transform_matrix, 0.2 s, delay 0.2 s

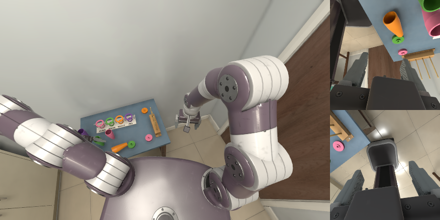R 341 -78 291, 0 0 -100, 0 -100 0, 94. L 215 398 174, 15 -54 -83, 98 -3 19, 68. Base. Camera 12 9 914, 56 5 -83, 9 -100 0
right matrix: 1.000 0.000 -0.002 0.341 0.000 -1.000 -0.002 -0.078 -0.002 0.002 -1.000 0.291; gripper: 0.094
left matrix: 0.124 0.981 0.147 0.215 0.841 -0.026 -0.540 0.398 -0.527 0.191 -0.829 0.174; gripper: 0.068
base: 0.000 0.000 0.000

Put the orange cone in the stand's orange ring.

right matrix: 1.000 0.000 -0.001 0.341 0.000 -1.000 0.000 -0.078 -0.001 0.000 -1.000 0.291
left matrix: -0.136 0.955 0.265 0.221 0.772 0.269 -0.575 0.400 -0.620 0.126 -0.774 0.162
